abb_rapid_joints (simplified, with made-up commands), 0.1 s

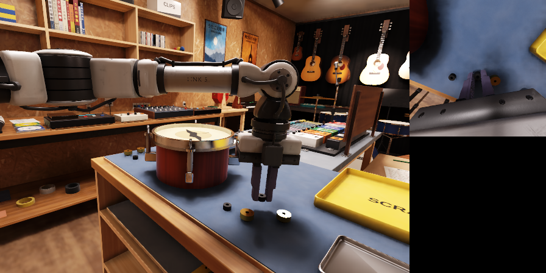R joints -17 93 89 66 -92 -92 88, 857 -174 49, 0 0 -100, 68 -73 0, 16. Torso joints 582. Base. Camera 481 -368 263, 70 67 -24, 70 -71 5
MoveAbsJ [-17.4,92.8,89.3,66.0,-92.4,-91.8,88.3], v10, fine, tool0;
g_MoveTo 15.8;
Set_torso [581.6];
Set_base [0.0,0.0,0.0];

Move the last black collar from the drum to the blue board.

MoveAbsJ [-17.3,91.4,90.5,66.1,-91.5,-90.0,88.1], v200, fine, tool0;
g_MoveTo 0.0;
Set_torso [580.1];
